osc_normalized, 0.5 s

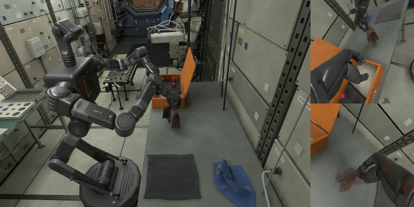R 552 7 158, 0 0 -100, 100 6 0, 0, tips 9 35 125, 24 47 125, 7 53 126, -10 43 56, -22 42 51. L 413 252 211, 0 0 -100, -75 66 0, 36, tips 15 -22 124, 24 -72 125, 6 -72 125, -10 -40 66, -21 -39 60. Base. Camera 531 -920 797, -8 83 -55, 100 5 -7

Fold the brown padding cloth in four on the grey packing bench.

[0.000, 0.000, 0.000, 0.000, 0.000, 0.000, 1.00, 0.000, 0.000, 0.000, 0.000, 0.000, 0.000, 0.000, 0.000, 0.000, 0.000, 0.000, 0.000, 0.000, 0.000, 0.000, 0.000, 0.000, 0.000, 0.000, 0.000, 0.000, 0.25, 0.000, 0.000, 0.000, 0.000, 0.000, 0.000, 0.000, 0.000, 0.000, 0.000, 0.000, 0.000, 0.000, 0.000, 0.000, 0.000, 0.000, 0.000]
